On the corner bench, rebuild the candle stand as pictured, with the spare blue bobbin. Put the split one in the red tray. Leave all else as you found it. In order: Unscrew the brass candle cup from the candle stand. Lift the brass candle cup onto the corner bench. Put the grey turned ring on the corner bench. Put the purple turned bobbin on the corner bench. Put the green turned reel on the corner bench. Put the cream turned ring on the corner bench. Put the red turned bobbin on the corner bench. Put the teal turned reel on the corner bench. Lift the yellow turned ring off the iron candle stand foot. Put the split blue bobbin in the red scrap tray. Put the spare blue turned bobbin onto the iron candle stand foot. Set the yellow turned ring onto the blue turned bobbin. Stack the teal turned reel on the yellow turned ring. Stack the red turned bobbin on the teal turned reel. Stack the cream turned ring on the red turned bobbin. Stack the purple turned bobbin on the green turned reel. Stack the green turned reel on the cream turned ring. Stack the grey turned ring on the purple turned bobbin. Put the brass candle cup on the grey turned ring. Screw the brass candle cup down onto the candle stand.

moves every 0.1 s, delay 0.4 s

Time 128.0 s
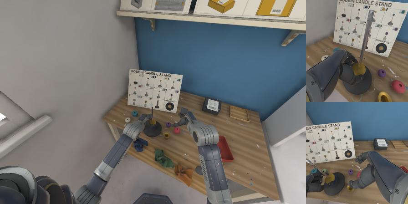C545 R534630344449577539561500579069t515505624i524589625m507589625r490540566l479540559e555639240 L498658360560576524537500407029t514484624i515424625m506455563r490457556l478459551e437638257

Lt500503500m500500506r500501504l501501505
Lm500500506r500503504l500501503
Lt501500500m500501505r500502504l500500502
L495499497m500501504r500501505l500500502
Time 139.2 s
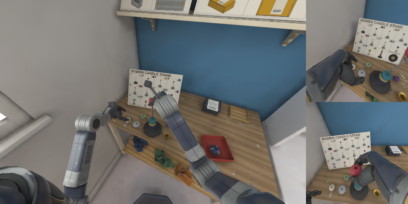C545 R500610360449577540561500579034t515522624i524570626m506571625r490543556l478542551e550626278 L461630354559577524538500407037t515489625i515418625m506457574r490460566l479461559e430637253

R498501498502500505500
R499502498502500504500
R500502499
R500504499
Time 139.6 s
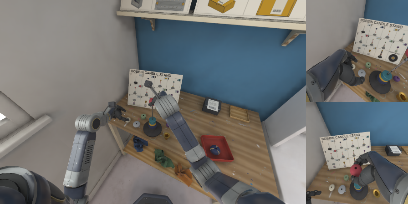C545 R500610360449576540561500579034t515522624i524570626m506571625r490543556l478542551e550626277 L461630354559577524538500407037t515489625i515418625m506457574r490460566l479461559e430637253

R500508499
R501514499
R501521498
R500530498
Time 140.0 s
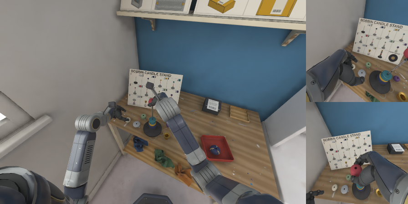C545 R500611360445573541561501579034t515522624i524570626m506571625r490543556l478542551e550628275 L461630354559577524538500407037t515489625i515418625m506457574r490460566l479461559e430637253

R500538498
R500541498t500508499i500494499m500495499
R501540498t500509499
R501536498t500510498i499493498m500494498e506506485
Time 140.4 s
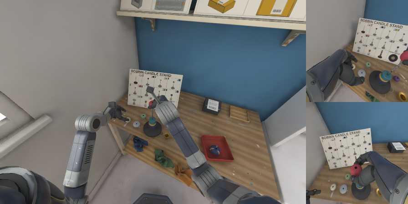C545 R500619360445573541561501579033t515522624i524571626m506571625r490543556l478542551e551631269 L461630354559577524538500407037t515489625i515418625m506457574r490460566l479461559e430637252

R501530499e505504489
R501522499
R501514498t500508499i499495499m500496499
R501506498t500503500i500498500m500499500
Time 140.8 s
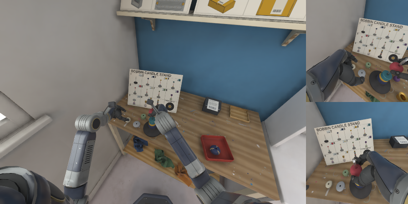C545 R499637360445573541561501579033t515523624i525570626m507571625r490543556l478542551e553635260 L461630354559577524538500407037t515489625i515418625m506457574r490460566l479461559e430637253

Rt500499500i500501500m500501500
Rt500498500i500502500m500502500
Rt500497500i500503500m500503500
Rt500496500i500504500m500504500
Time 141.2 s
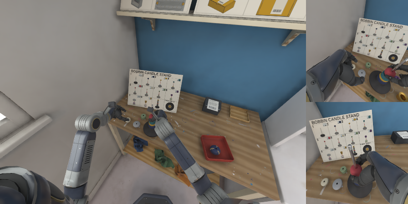C545 R499645360445573541561501579033t515522624i524570625m507571625r490543556l478542551e554636257 L461630354559577524538500407037t515489625i515418625m506457574r490460566l479461559e430637253

Rt500493500i500507500m500507500r500498504l501498502
Ri499506500r500499504l500499503
Rr500500505l500498505
Rr500499505l500500504
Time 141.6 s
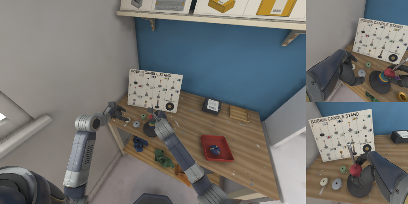C545 R499645360445573541561501579039t515520624i525574625m507574625r490543556l478542551e554636257 L461630354559577524538500407037t515489625i515418625m506457574r490460566l479461559e430637253

R502499498r500500503l500500502 L500500499
R507498494r500500502l501500502 L498505503t500495500i501505500m500500499r500500499
R515497489r500500502l500500502 L494511509t500498500i500502500m500499500r500499500
R525495484r500499503 L489520516t500496500i500504500r500500499
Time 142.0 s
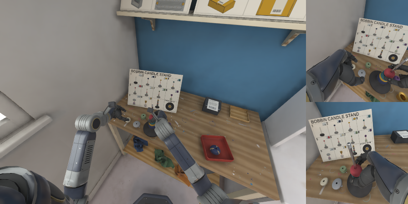C545 R499645360445573541561501579051t515514624i524580625m507580625r490542561l478540555e554636257 L461630354559577524538500407037t515489625i515418625m506457574r490460566l479461559e430637253

R533496482t500502500i500498500m500497500l501499502 L486527521t500501500i500499500m500500501r500500501
R537504492499500499500t500505500m500498500r500499500l501499501 L484531524i500498500
R540514505499500498500t500502500i500498500m500498500r500500501 L483533526
R540520515499500498500t500504500i500498500m500498500r500500499 L482534527e484493512
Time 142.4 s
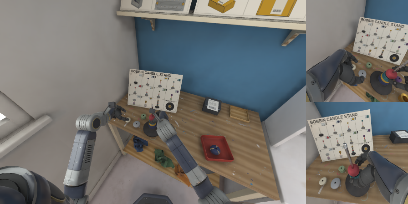C545 R504645357445573541561501579052t515513624i524580625m507580625r490541565l478540558e555637250 L459634357559577524537500407033t515486625i515421625m506456574r490460566l479461559e429636253

R538524518499500498500t500499500i500499500m500499500r500501500 L483534525
R532527517499500498500t500499500 L486535520
R525531512499500498500m500501500 L491535514
R515528506 L496528507
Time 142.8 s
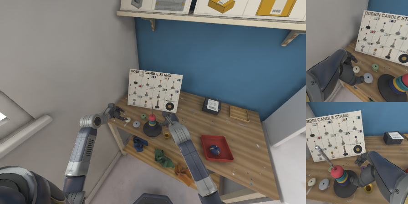C545 R521648355447574540561501579047t515516624i524578625m507578625r490540566l479539559e556638244 L452648368560577524537500407034t515487625i515419625m506457575r490460567l479461559e423634258

R507521501r500499500 L498519501
R502511499 L500510499
hold
hold
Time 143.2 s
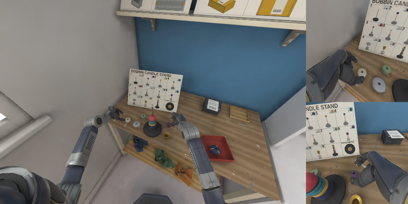C545 R533661362449577539561501579046t515516624i524577625m507578625r490541566l479539559e556638244 L446664376560577524537500407034t515487625i515419625m506457575r490460567l479461559e421633261

hold
hold
hold
L501499499500500499500
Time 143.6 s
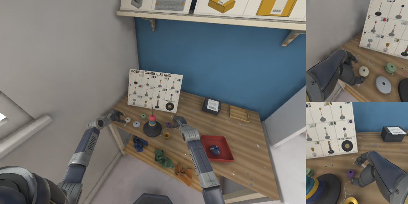C545 R534665362449577539561501579047t515516624i524577625m507578625r490540566l479539559e556638244 L446668377559577524537500407034t515487625i515419625m506457575r490460567l479461559e422633261

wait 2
R497504501 L503503500
R494510503 L507508501
R493515505 L510512502
R493516506t500503500i500497500m500496500 L511514503500500501500t500496500i500504500
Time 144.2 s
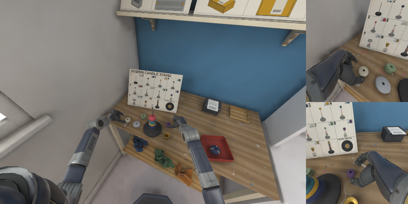C545 R534665362449577539561501579047t515516624i524577625m507578625r490540566l479539559e556638244 L446668377560576524537500407034t515487625i515419625m506457575r490460567l479461559e422633261

R493514505501500500500t500504500i500498500m500498500 L510513503m500500499r500500499
R494512503t500503500i500498500m500498500 L508509502t500497500
R497507501t500504500i500498500m500499500 L504504500t500496500i500504500
Rt500499500i500499500m499500500 Lt499500500i500500499
